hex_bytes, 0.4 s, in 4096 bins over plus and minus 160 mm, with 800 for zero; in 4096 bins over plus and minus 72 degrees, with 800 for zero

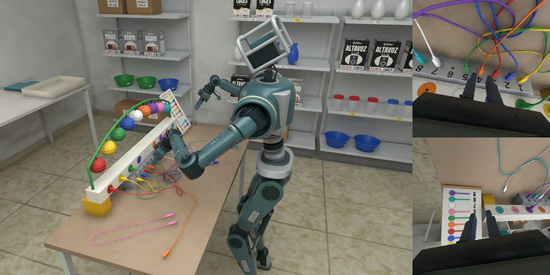R -65 687 1756, -56 82 -4, 7 0 -100, 22. L -274 808 1293, -55 82 19, -33 0 -95, 22. Base. Camera 890, 0 46 89, 100 1 0

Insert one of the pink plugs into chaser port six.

800800800800800800CCD81E98547A976807A12CCC800800800
